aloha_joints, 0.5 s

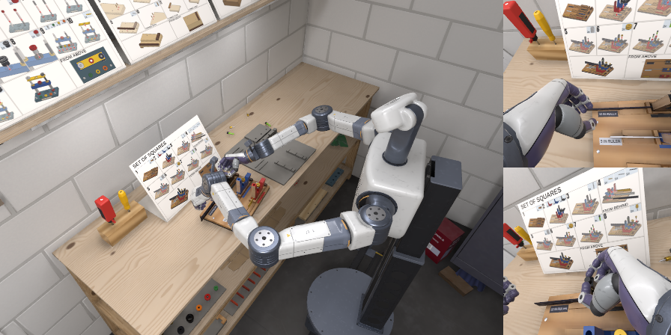R joints 71 32 -87 86 29 -32 125, 705 -16 124, 26 79 -55, 93 -35 -6, 2, tips 17 33 106, 18 58 107, 7 43 71, -10 41 63, -21 40 57. L joints 86 36 -88 76 76 -62 67, 690 153 148, -13 -40 -91, -94 -25 24, 18, tips 15 -31 124, 21 -64 125, 4 -63 125, -12 -64 122, -27 -66 110. Torso joints 728. Base. Camera 172 970 1253, 26 -67 -70, -93 -36 -1
[1.506, 0.631, -1.535, 1.335, 1.327, -1.079, 1.174, 0.19, 0.015, -0.031, 0.124, 0.021, -0.064, 0.125, 0.004, -0.063, 0.125, -0.012, -0.064, 0.122, -0.027, -0.066, 0.110, 1.246, 0.556, -1.513, 1.498, 0.500, -0.563, 2.188, 0.02, 0.017, 0.033, 0.106, 0.018, 0.058, 0.107, 0.007, 0.043, 0.071, -0.010, 0.041, 0.063, -0.021, 0.040, 0.057, 0.728, 0.000, 0.000, 0.000]

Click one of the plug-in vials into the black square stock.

[1.506, 0.631, -1.535, 1.335, 1.327, -1.079, 1.174, 0.19, 0.015, -0.031, 0.124, 0.021, -0.064, 0.125, 0.004, -0.063, 0.125, -0.012, -0.064, 0.122, -0.027, -0.066, 0.110, 1.253, 0.559, -1.512, 1.505, 0.510, -0.569, 2.184, 0.00, 0.018, 0.035, 0.105, 0.019, 0.056, 0.107, 0.007, 0.043, 0.069, -0.010, 0.042, 0.061, -0.021, 0.040, 0.055, 0.728, 0.000, 0.000, 0.000]
